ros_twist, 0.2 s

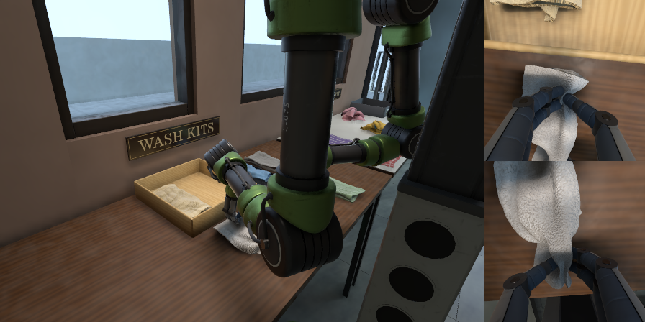R 197 16 45, 0 0 -100, -2 -100 0, 5, tips 0 -13 145, 12 10 147, -12 8 148. L 341 15 44, 1 0 -100, -2 -100 0, 0, tips 0 6 145, 12 -9 148, -12 -10 147. Base. Camera -100 554 546, 57 -71 -41, -77 -64 4

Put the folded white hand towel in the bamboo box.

right_twist: {linear: {x: -0.002, y: 0.002, z: -0.001}, angular: {x: 0.00, y: 0.00, z: 0.00}}
right_gripper: {position: 0.000}
right_thumb: {thumb_x: 0.000, thumb_y: -0.041, thumb_z: 0.019}
right_index: {index_x: 0.000, index_y: 0.041, index_z: 0.011}
right_middle: {middle_x: 0.000, middle_y: 0.044, middle_z: 0.015}
left_twist: {linear: {x: 0.000, y: 0.000, z: 0.000}, angular: {x: 0.00, y: 0.00, z: 0.00}}
left_gripper: {position: 0.000}
left_thumb: {thumb_x: 0.000, thumb_y: 0.051, thumb_z: 0.020}
left_index: {index_x: 0.000, index_y: -0.044, index_z: 0.013}
left_middle: {middle_x: 0.000, middle_y: -0.046, middle_z: 0.013}
cmd_vel: {linear: {x: 0.000, y: 0.000}, angular: {z: 0.00}}
